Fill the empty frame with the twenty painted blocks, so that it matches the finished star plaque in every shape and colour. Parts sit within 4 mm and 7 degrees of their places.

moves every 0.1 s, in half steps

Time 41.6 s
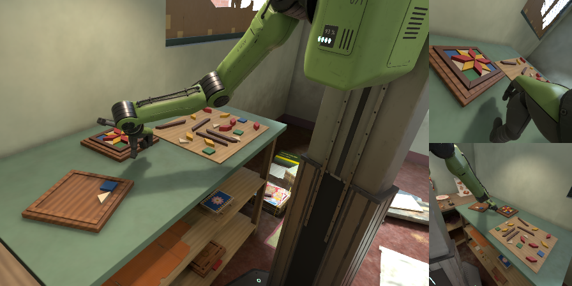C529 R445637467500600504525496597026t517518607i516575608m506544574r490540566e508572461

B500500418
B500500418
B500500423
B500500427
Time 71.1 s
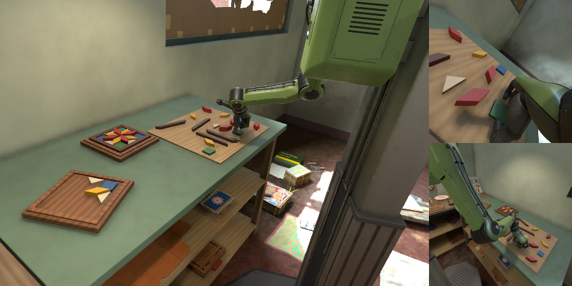C529 R539647544500600498547501588030t516516607i516578608m506543574r490540566e594572499

R500512500
R500506500
R500504500
hold
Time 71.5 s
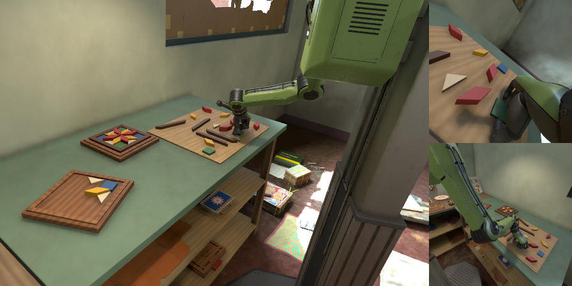C529 R539648544500600498547502588030t516516607i516578608m506543574r490540566e593573499

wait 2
Rt501505499i501495500
hold
Rt500505500i500495500
Rt500503500i500495500
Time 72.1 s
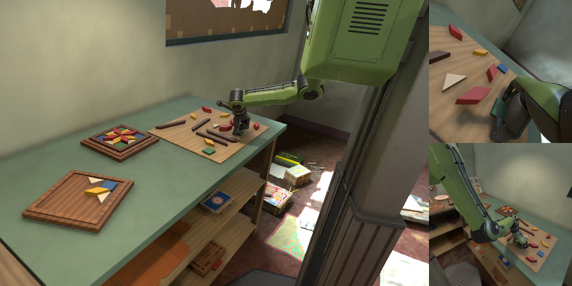C529 R539648544500600498547502588023t517520606i517573608m506543574r490540566e593573499

Rt500502500i500495500
Rt500498500i500499500
Rt500500499i501498499m500500499r500500499
Rt500502499i501497498m500500497r500500497
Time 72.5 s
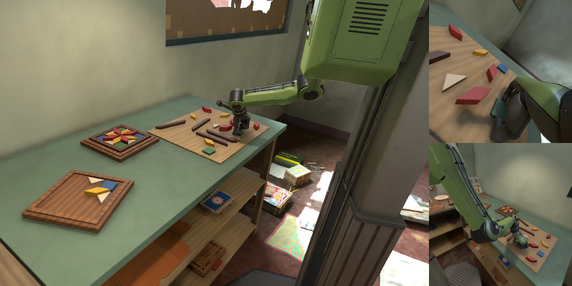C529 R539648544500600498547502588022t516520606i517571608m506543574r490540566e593573499

R500498500i500498499
R500492500t500504499i500496499m500500497r500500497
R500486500502500499500t500504499m500500497r500500497
R499478498m500500497
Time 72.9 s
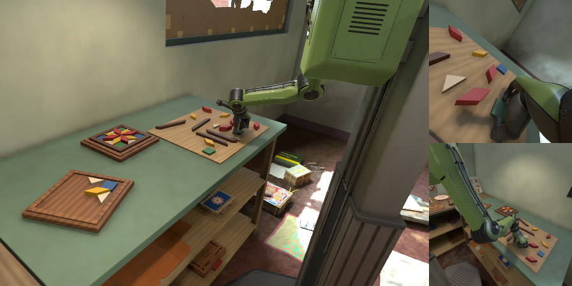C529 R539647544500600498547501588021t517521606i517571607m506543570r490540562e594572499

R499472498502500499500m500500497r500500497
R501468498505500497500
R485464502502494499500m500500497r500501498
R455458503501482502500
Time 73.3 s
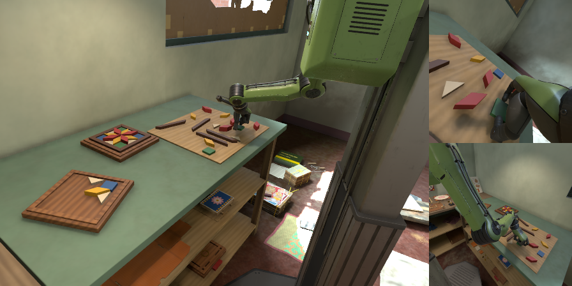C529 R539641544501600501546499589021t517522606i517571608m506543566r490541559e595571501

R424460504497468503500
R401470504494458505500m500501499r500501499
R382480504493452504500
R371490505492448506500
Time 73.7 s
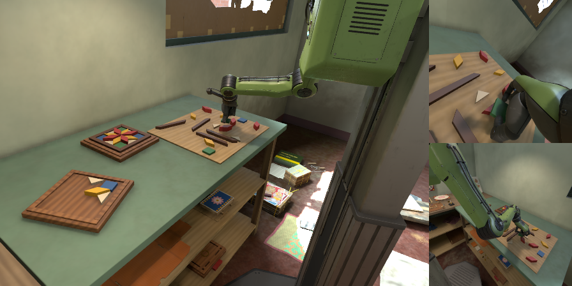C529 R520634545499600497520503598021t517522606i517571608m506544564r490542558e587572502

R365496504494442505500
R364502501496440505500
R365506499499440504500
R365508497501442504500
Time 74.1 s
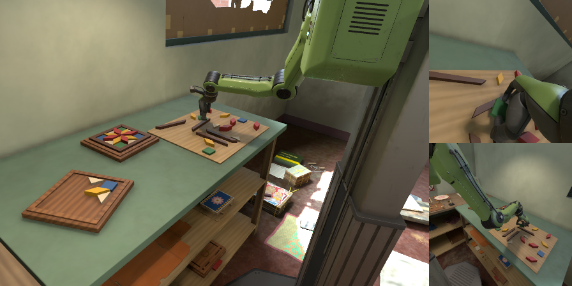C529 R492634545498600493479506598021t517522606i517571608m506544564r490542557e568574499

R372510495505446506500
R381510492507450504500
R400508491509458505500
R419504490509466505500
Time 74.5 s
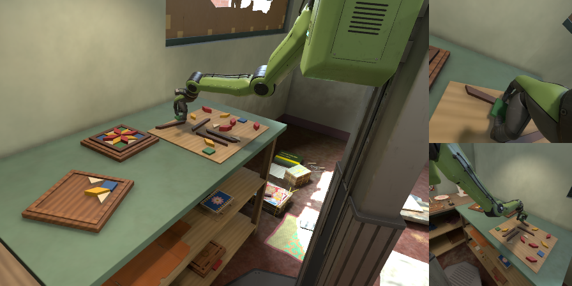C529 R468636544498600496447502585021t517522606i517571608m506544564r490542557e548571495

R448504493507478504500
R474502496504490501500
hold
R500500500500500500500
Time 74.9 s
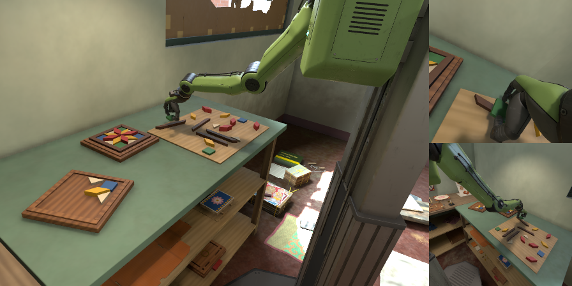C529 R460636543497600499438499579021t517522606i517571608m506544564r490542557e542568493

R502500499
R502500499 B500500502
B500500510
B500500523
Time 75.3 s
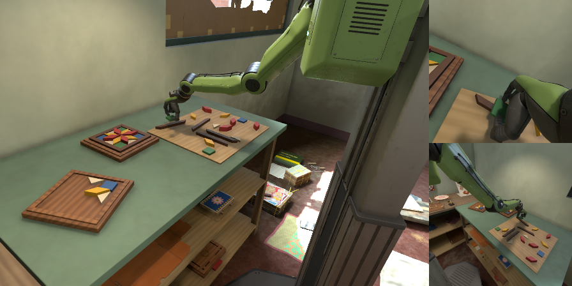C529 R460636542497600499438499578021t517522606i517571608m506544564r490542557e542569493

R498500499 B500500537
R497500497 B500500548
B500500558
R499498497 B500500566
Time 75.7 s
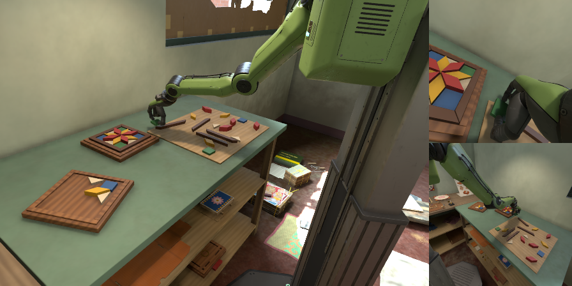C529 R444636524497600498428499570021t517522606i517571608m506544564r490542557e531569487

B500500573
B500500578
R499500497 B500500581
B500500583
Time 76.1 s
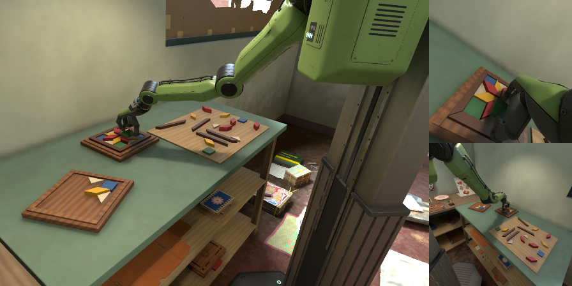C529 R422636491497600498415499552021t517522606i517571608m506544564r490542557e515569473

B500500582
B500500580
B500500575
B500500568
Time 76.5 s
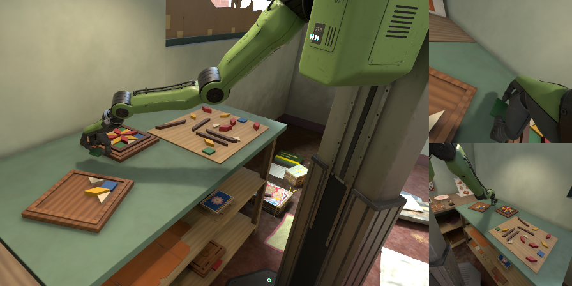C529 R409636456498600497406499534021t517522606i517571608m506544564r490542557e503569455

B500500559
R501500502 B500500549
B500500539
B500500527
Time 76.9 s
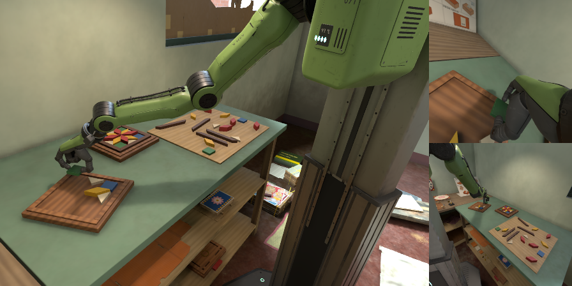C529 R403636425499600497402499517021t517522606i517571608m506544564r490542557e497569442

R499500503 B500500514
hold
hold
hold
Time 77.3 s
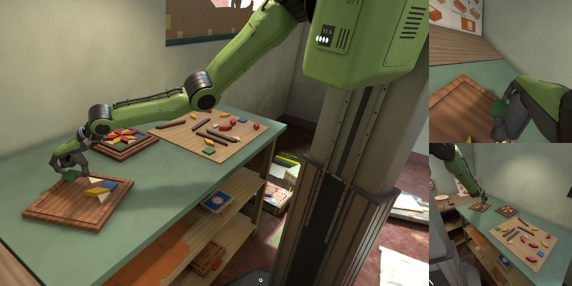C529 R403636420498600497401499515021t517522606i517571608m506544564r490542557e496569440

hold
R500500500
R501500509
R502502520503502501500
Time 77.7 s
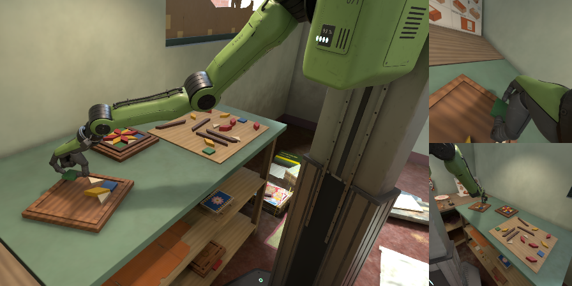C529 R403636421498600497401499515021t517522606i517571608m506544564r490542557e496569440

R504502523502504499500
R504504519
R503508512
R502514508
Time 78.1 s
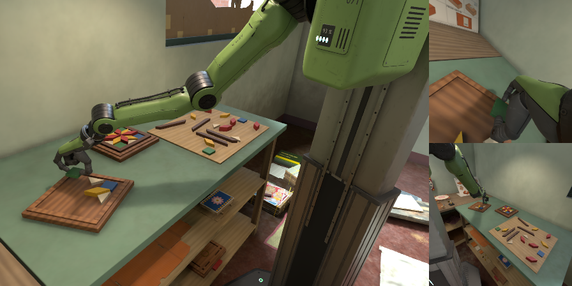C529 R404638425498600498402499517021t517522606i517571608m506544564r490542557e497569442

R500520504
R501524502
R500522500
R500518500500498500500
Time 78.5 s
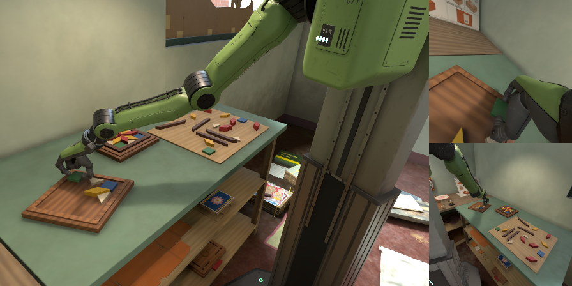C529 R404642426499600498401499517021t517522606i517571608m506544564r490542557e496568441

R500512500
R500510500500500500500
hold
R500502500
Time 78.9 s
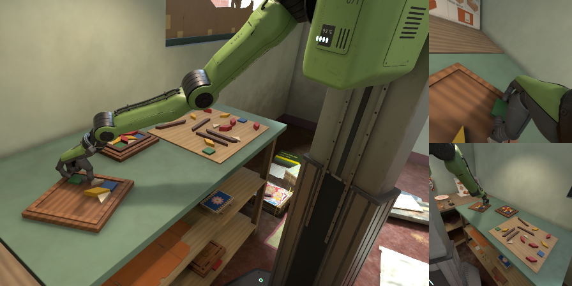C529 R404644426499600497401499516021t517522606i517571608m506544564r490542557e494567440

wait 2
Rt500502499i501497499
R500500500t501500500i500499500
Rt500498500i500502500
Rt499497500i499503500
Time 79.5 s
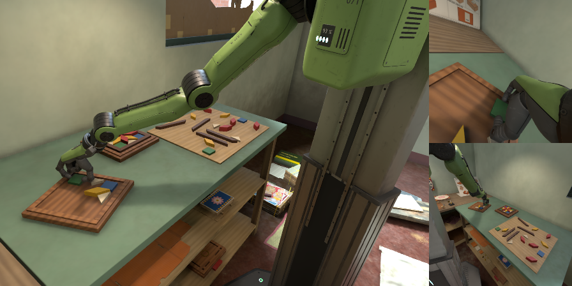C529 R404644426499600497401499516021t517522607i517571608m506544564r490542557e494567440

Rt499497500i499504500
Rm500499505r500499504
Ri500501500m500499507r500499505
Rm500499507r500499506
